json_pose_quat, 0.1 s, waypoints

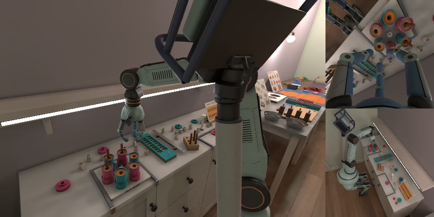R 374 211 192, 0 2 -100, 94 34 1, 35, tips 0 -25 146, 22 13 146, -23 13 146. Base. Camera -148 510 573, 70 -61 -38, -64 -76 5
{"arm": {"position": [0.374, 0.211, 0.192], "rotation": [0.005, -0.576, -0.817, -0.010], "gripper": 0.035, "thumb": [0.000, -0.025, 0.146], "index": [0.022, 0.013, 0.146], "middle": [-0.023, 0.013, 0.146]}, "base": [0.000, 0.000, 0.000]}

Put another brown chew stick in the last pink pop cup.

{"arm": {"position": [0.366, 0.135, 0.198], "rotation": [0.005, -0.564, -0.826, -0.007], "gripper": 0.037, "thumb": [0.000, -0.026, 0.146], "index": [0.023, 0.013, 0.146], "middle": [-0.022, 0.012, 0.146]}, "base": [0.000, 0.000, -0.001]}
